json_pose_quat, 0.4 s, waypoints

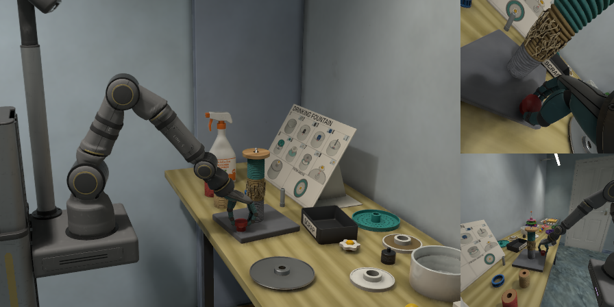R 491 -67 49, 0 0 -100, 99 -16 0, 32, tips 13 17 104, 17 62 105, 3 61 104. Base. Camera -49 -1522 722, 31 91 -28, 94 -33 0
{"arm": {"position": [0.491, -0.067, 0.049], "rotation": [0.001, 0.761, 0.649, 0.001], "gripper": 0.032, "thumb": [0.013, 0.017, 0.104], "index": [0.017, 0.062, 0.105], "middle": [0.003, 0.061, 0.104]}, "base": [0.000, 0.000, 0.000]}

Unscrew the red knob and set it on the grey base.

{"arm": {"position": [0.491, -0.068, 0.050], "gripper": 0.038, "thumb": [0.013, 0.014, 0.104], "index": [0.018, 0.064, 0.105], "middle": [0.003, 0.064, 0.105]}}
